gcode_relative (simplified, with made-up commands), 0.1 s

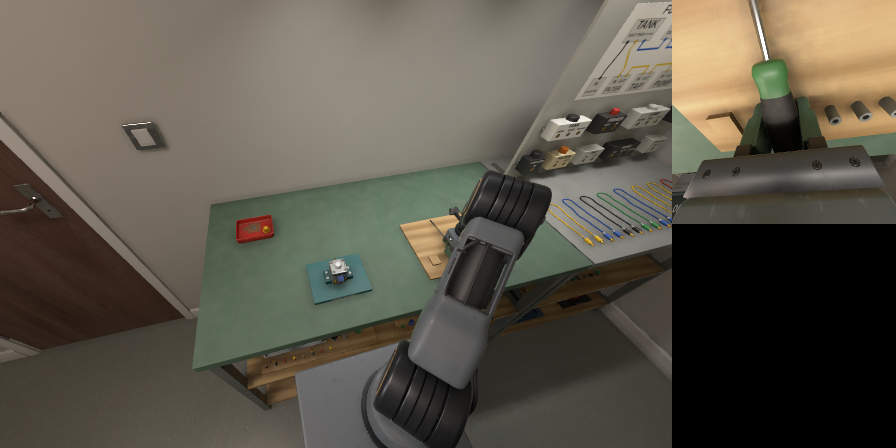R 411 -371 24, 2 0 -100, -3 -100 0, 32. Base. Head -15 47. Camera 17 146 715, 66 -18 -73, -26 -97 0

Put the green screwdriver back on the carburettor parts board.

G91 G1 X-0.4 Y-0.2 Z-0.8 A0.1 B0.0 C0.5 S43.5
